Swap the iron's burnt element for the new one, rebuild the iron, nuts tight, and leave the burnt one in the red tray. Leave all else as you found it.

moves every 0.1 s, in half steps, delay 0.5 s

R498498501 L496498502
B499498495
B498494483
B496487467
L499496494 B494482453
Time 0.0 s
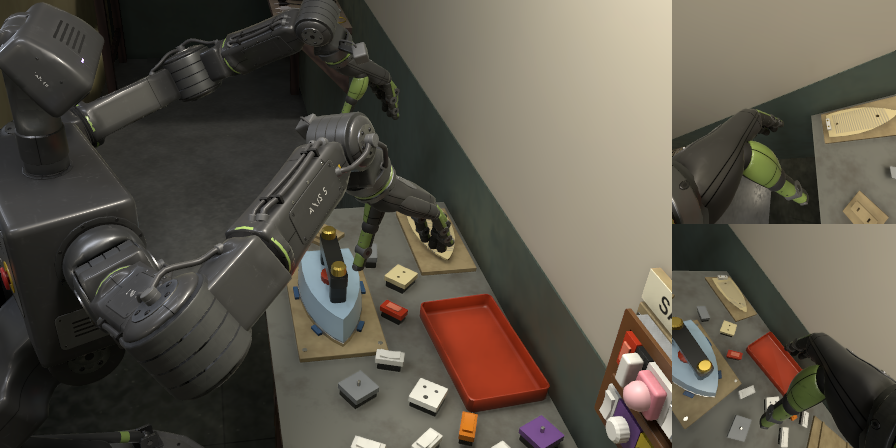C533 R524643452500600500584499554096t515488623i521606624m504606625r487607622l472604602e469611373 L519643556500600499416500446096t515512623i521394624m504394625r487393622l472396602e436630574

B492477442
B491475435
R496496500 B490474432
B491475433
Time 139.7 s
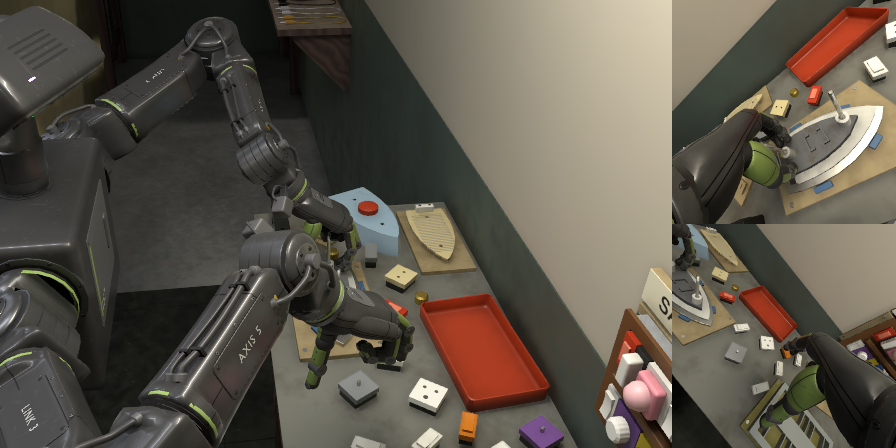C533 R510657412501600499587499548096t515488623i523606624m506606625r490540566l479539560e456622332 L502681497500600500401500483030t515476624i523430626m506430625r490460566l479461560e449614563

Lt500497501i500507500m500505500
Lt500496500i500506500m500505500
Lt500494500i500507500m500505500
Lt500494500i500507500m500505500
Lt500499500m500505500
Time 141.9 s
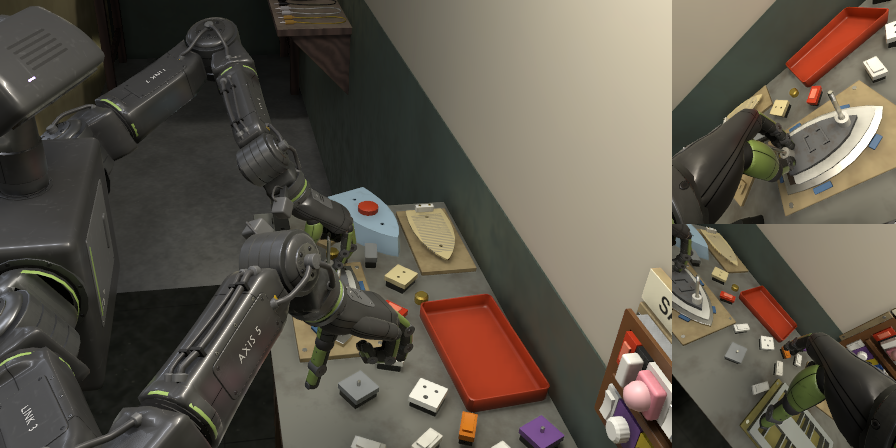C533 R510657412501600499587499548096t515488623i523606624m506606625r490540566l479539560e456622332 L502681497500600500401500483009t515467625i524444626m507441625r491459557l479460552e449614563

L498472501
L498460501
L498452501
L498448501e486472497
L498446501
L498448501
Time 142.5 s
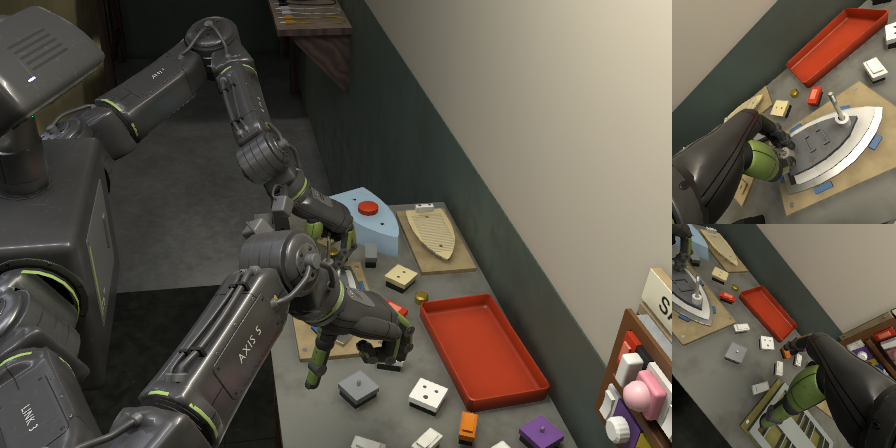C533 R510657412501600499587499548096t515488623i523606624m506606625r490540566l479539560e456622332 L502680496500600500401500483009t515467625i524444626m507441625r490458556l478459551e449613563

L499456503
L499466503
L498480501
L498492501
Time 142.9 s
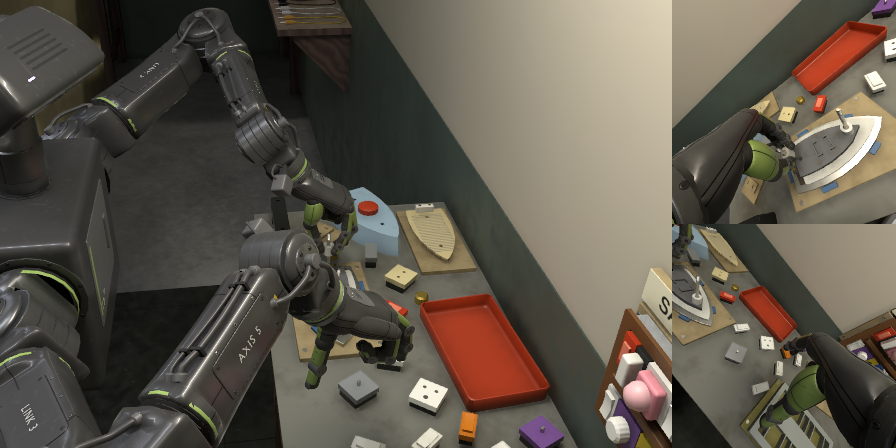C533 R510657412501600499587499548096t515488623i523606624m506606625r490540566l479539560e456622332 L502670496500600499401500483009t515467625i524445626m507441625r490457556l478458551e446609563

hold
L498498501t502488496
hold
L504496500
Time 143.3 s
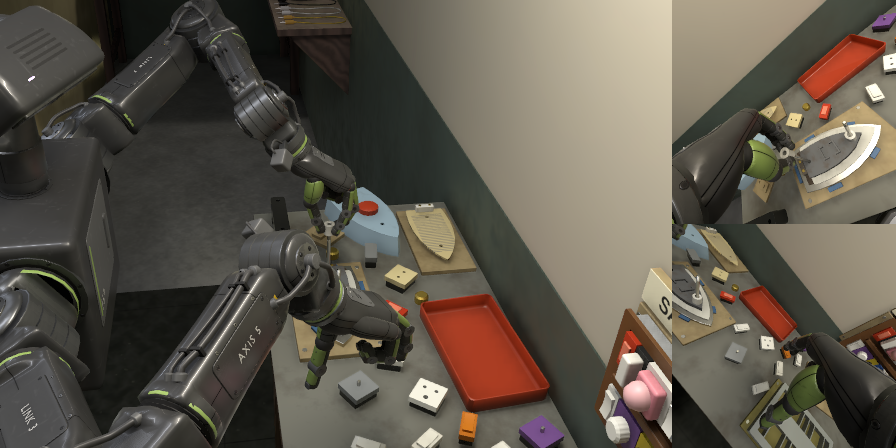C533 R510657412501600499587499548096t515488623i523606624m506606625r490540566l479539560e456622332 L502660496500600499401500483009t515466625i524445626m507441625r490457556l478458551e443605563

L516494502
L534494503500502500500
L557492501e521500482
L577492501499504498500e528500475
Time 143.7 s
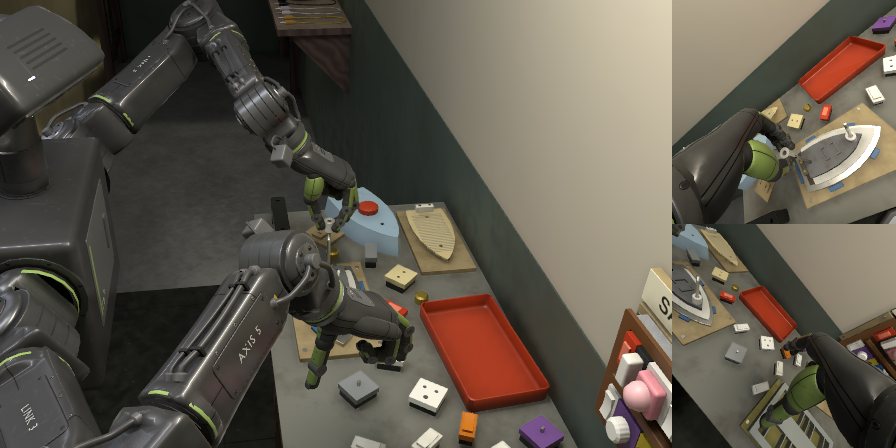C533 R510657412501600499587499548096t515488623i523606624m506606625r490540566l479539560e456622332 L502660496500600499401500483008t515466624i524445626m507441625r490457556l478458551e443605563

L590494502501504497500
L597498501502504499500
R498498501 L598498500500504500500
L601500501499504498500
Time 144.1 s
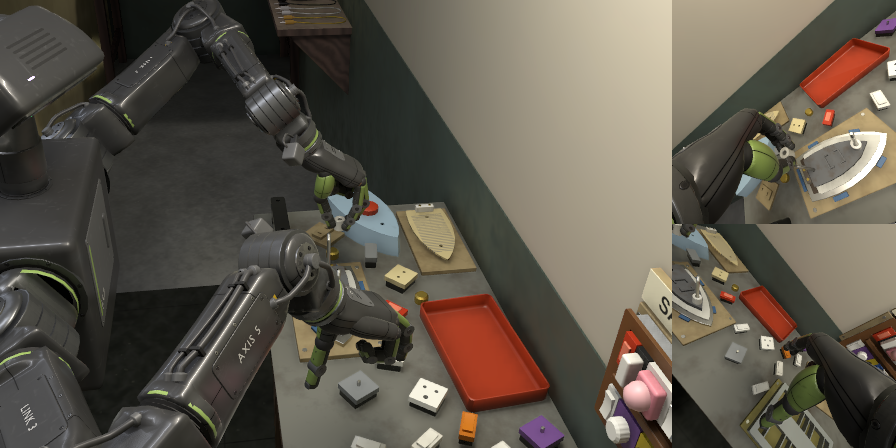C533 R510657412501600499587499548096t515488623i523606624m506606625r490540566l479539560e456622332 L510659496500600499401500484008t516466624i524445626m507441625r490457556l478458551e446605560

L599504502e543520453
L588516501499504498500e542522451
L572536501
L549562502501502497500
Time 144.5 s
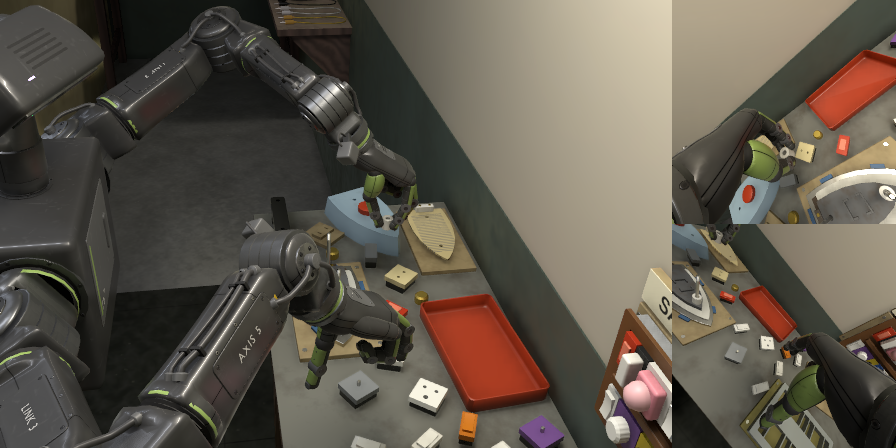C533 R510657412501600499587499548096t515488623i523606624m506606625r490540566l479539560e456622332 L531658496499600500401499487008t516466624i524445626m507441625r490457556l478458551e455608553

L525584502
L508590503
L500584500e509536500
L498568501e506528499
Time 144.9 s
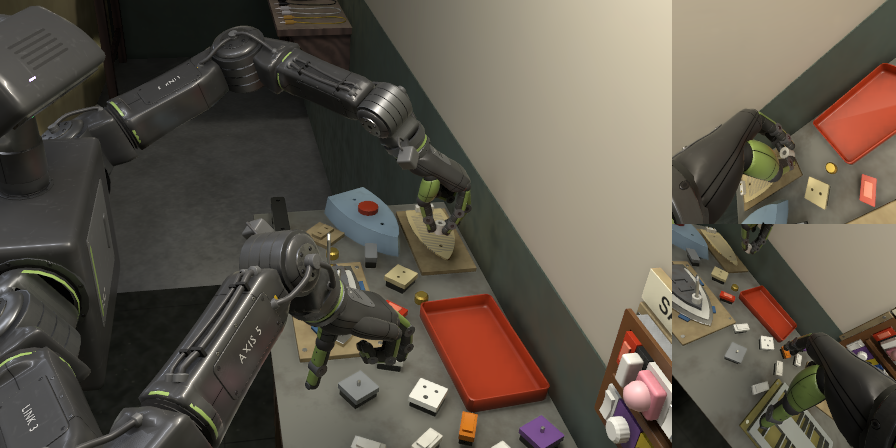C533 R510657412501600499587499548096t515488623i523606624m506606625r490540566l479539560e456622332 L551662496500600499401499490008t516466624i524445626m507441625r490457556l478458551e465614542

L497548499e505522498
L496532502e504516498
L496520502
L496512502
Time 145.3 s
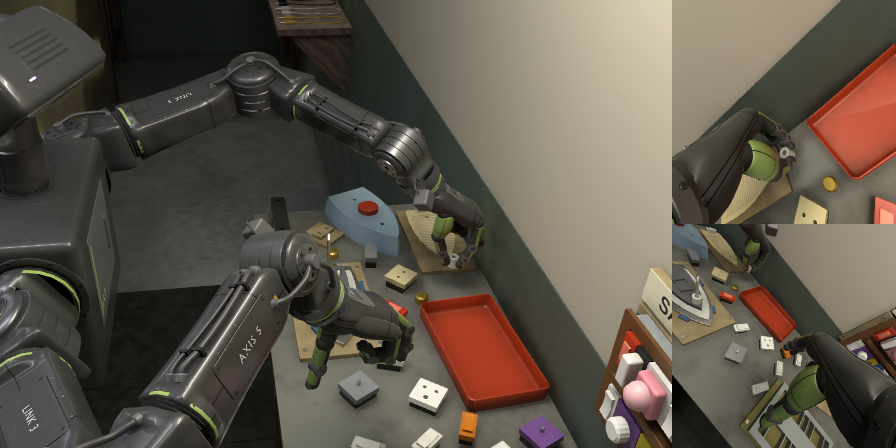C533 R510657412501600499587499548096t515488623i523606624m506606625r490540566l479539560e456622332 L555681497500600500400500490008t516466624i524445626m507441625r490457556l478458551e468623541

L499504503
hold
hold
hold
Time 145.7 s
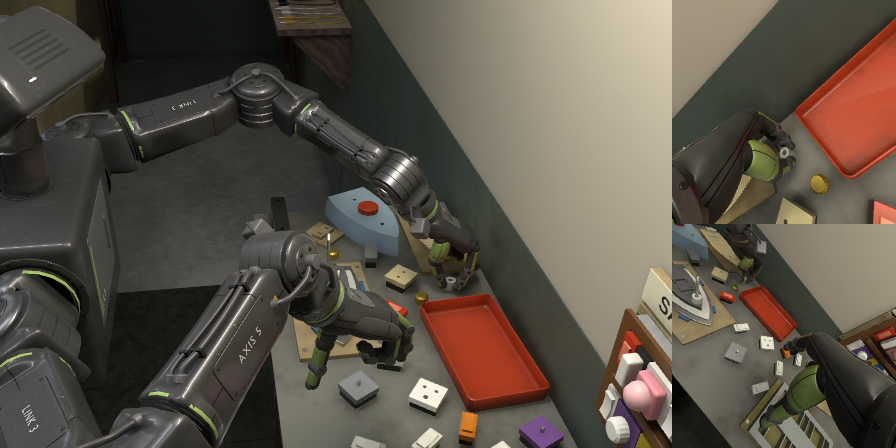C533 R510657412501600499588499548096t515488623i523606624m506606625r490540566l479539560e456622332 L555689496501600500400501490008t516466624i524445626m507441625r490457556l478458551e469626541

Lt501494499i499503499m500503499
L496498502t499500500i500499500m500501500
L496496502t500502500i500498500m500498500
L498494501t500504500i500496500m500496500
L498484501t500510500i501486500m500489500r500501502l500501501
L498468501i500486500m500490500r500504504l501503503
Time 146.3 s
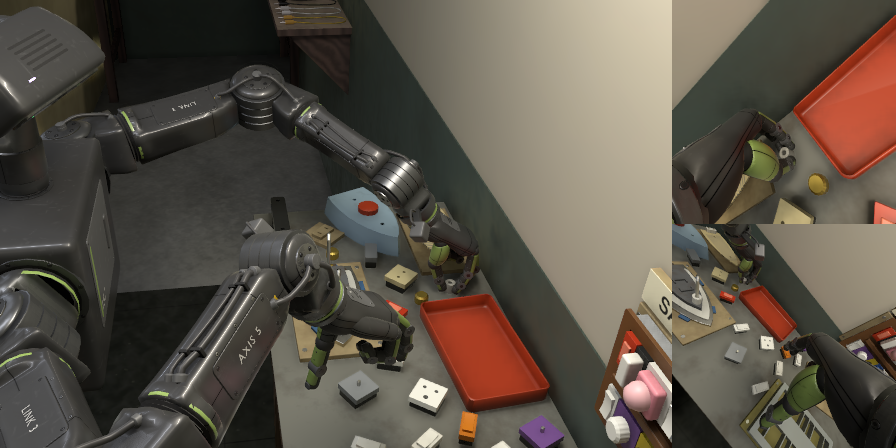C533 R510657412501600499587499548096t515488623i523606624m506606625r490540566l479539560e456622332 L555690497501600500400501490008t516466624i524445626m507441625r490457556l478458551e469627541

L499444503t499505500i499491500m500494500r500501505l500501504
L498424501r500501503l500501503
L496408502r500499504l501501506e491454495
L493400499r500500504
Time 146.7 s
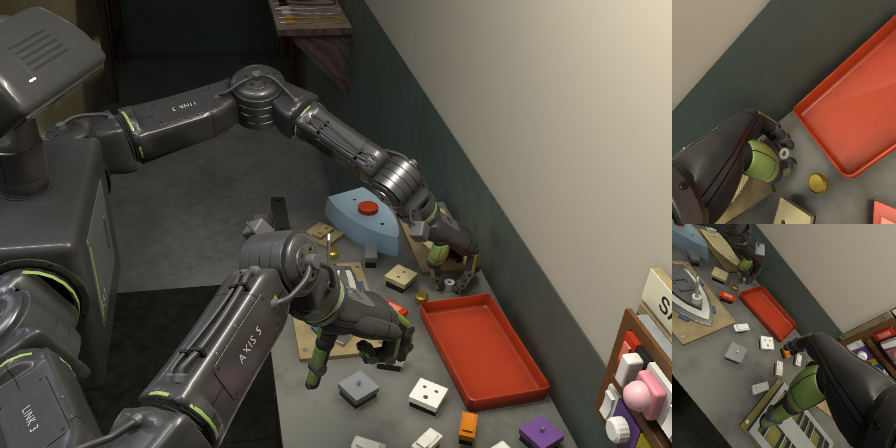C533 R510657412501600499587499548096t515488623i523606624m506606625r490540566l479539560e456622332 L555690496501600500400501490015t516470625i524442626m507438625r490457556l478458551e469627541

L476408491
L457428482500498500500r500500502
L434452470
L418474462498496501500r500501501e476464515
